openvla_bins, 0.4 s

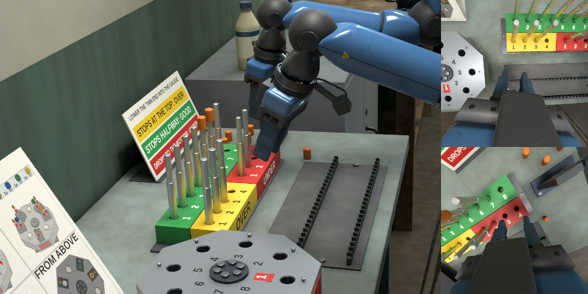R 91 -82 1628, -9 86 50, 64 -33 69, 38. L 80 1 1262, -28 80 54, 49 -36 79, 28. Base. Camera 681, -8 -92 -37

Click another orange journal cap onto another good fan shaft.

175 151 163 132 182 150 102 128 128 128 128 128 128 75 128 128 128
